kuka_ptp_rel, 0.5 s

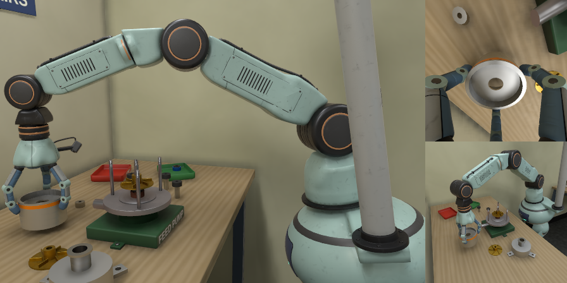R joints -19 45 57 -4 68 -99, 590 210 65, 0 0 -100, -50 87 0, 91, tips 0 -54 146, 47 26 146, -46 27 146. Torso joints 165. Base. Camera 26 799 356, 25 -95 -20, -97 -26 0

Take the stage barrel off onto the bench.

PTP_REL {A1 0.10, A2 1.32, A3 0.34, A4 -0.03, A5 -1.64, A6 0.03}
GRIP(87.3)
SET_thumb({thumb_x 0.0, thumb_y -21.3, thumb_z 2.7})
SET_index({index_x 29.7, index_y 16.3, index_z 5.8})
SET_middle({middle_x -30.8, middle_y 14.5, middle_z 6.0})
